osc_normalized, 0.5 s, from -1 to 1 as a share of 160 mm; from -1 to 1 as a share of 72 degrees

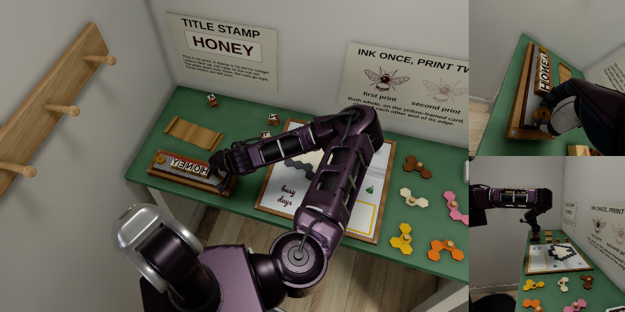R 448 -101 42, -1 0 -100, 89 45 -1, 18, tips 14 23 105, 20 54 105, 5 54 106, -8 36 48, -18 35 43. Base. Camera -107 -69 980, 54 -7 -84, -29 -95 -10

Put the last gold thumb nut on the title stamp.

[0.004, -0.009, -0.002, 0.000, 0.003, -0.795, 0.91, 0.000, 0.000, 0.000, 0.002, -0.002, -0.006, 0.000, 0.000, 0.000, 0.000, 0.000, 0.000, 0.000, 0.000, 0.000, 0.000, 0.000, 0.000]
